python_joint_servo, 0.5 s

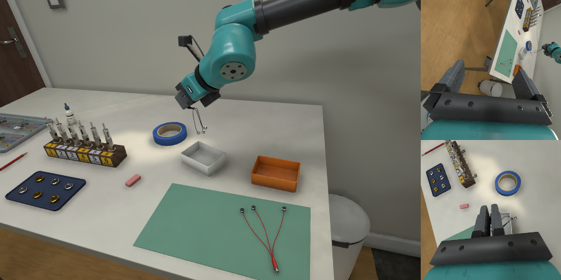R joints -6 61 48 126 -31 45, 927 -145 976, 75 -13 -65, -18 -98 -1, 7. L joints 23 3 137 126 18 60, 454 312 1029, 79 -15 -60, 28 -78 56, 94. Camera 599 346 1236, 40 -74 -55, -90 -43 -8
right.servo_j([-0.096, 1.067, 0.836, 2.191, -0.541, 0.787])
right.gripper.move(0.007)
left.servo_j([0.405, 0.058, 2.388, 2.198, 0.316, 1.051])
left.gripper.move(0.094)

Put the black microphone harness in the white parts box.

right.servo_j([-0.086, 1.072, 0.824, 2.202, -0.534, 0.757])
right.gripper.move(0.000)
left.servo_j([0.405, 0.058, 2.389, 2.199, 0.316, 1.050])
